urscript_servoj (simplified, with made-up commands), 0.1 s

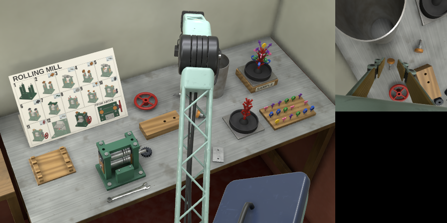R joints 120 51 71 0 59 93, -447 -829 72, 0 0 -100, 54 84 0, 50. Torso joints 33. Base. Camera 411 469 1611, -34 -58 -74, -88 47 4
servoj([2.0920, 0.8863, 1.2318, -0.0038, 1.0251, 1.6176])
rq_move(183)
set_torso([0.033])
set_base([0.000, 0.000, 0.0000])

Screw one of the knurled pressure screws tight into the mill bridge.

servoj([2.0888, 0.8958, 1.2380, -0.0041, 1.0103, 1.6122])
set_base([0.000, 0.000, 0.0001])
